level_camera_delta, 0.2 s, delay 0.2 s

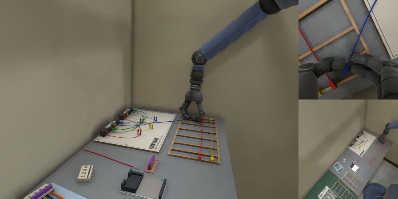R 267 438 1151, -6 99 -11, -67 4 74, 15, tips 0 -19 157, 15 18 159, -15 19 160. Base. Camera 446, 1 27 96, 100 -4 0

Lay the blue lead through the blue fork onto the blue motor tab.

R497502499500500500488t500505501i500492500m500492500 B500500500
